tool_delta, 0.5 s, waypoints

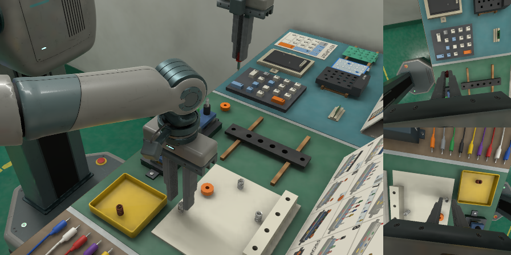R -21 575 488, 0 100 0, -81 0 59, 29. L 127 472 883, 0 100 0, 80 0 -60, 10. Base. Camera 622, 0 63 77, 100 0 0

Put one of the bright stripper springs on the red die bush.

R499499519 L500500500500500500490 B500500500
